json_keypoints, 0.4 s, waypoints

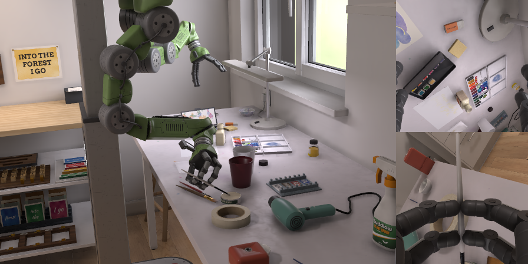R 151 -395 79, -26 -87 -41, -53 48 -70, 0, tips 19 -9 130, 18 7 130, -18 8 131, -18 -10 130. L 446 512 238, 30 -40 -87, 75 -47 48, 126, tips 18 74 147, 18 -74 147, -18 -74 147, -18 74 147. Base. Camera -218 -1787 649, 24 93 -27, 96 -26 -5
{"right": {"points": [181.8, -289.6, 127.9, 155.9, -399.4, 85.9, 145.3, -389.7, 72.0], "thumb": [18.8, -8.6, 130.0], "index": [18.4, 7.0, 130.5], "middle": [-18.4, 7.5, 130.6], "ring": [-18.4, -9.9, 130.3]}, "left": {"points": [410.0, 559.6, 341.7, 500.9, 477.7, 272.7, 391.8, 545.7, 203.1], "thumb": [18.4, 74.0, 146.6], "index": [18.4, -74.1, 146.5], "middle": [-18.4, -74.1, 146.5], "ring": [-18.4, 74.1, 146.5]}, "base": [0.0, 0.0, 0.000]}

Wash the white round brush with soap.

{"right": {"points": [185.8, -289.3, 126.0, 159.7, -399.1, 84.2, 149.1, -389.4, 70.2], "thumb": [18.6, 9.4, 116.0], "index": [18.4, -22.1, 105.5], "middle": [-17.4, -21.4, 104.6], "ring": [-18.4, 19.2, 106.3]}, "left": {"points": [411.4, 560.0, 341.0, 502.1, 478.0, 271.9, 393.0, 546.0, 202.4]}, "base": [0.1, 0.0, 0.000]}
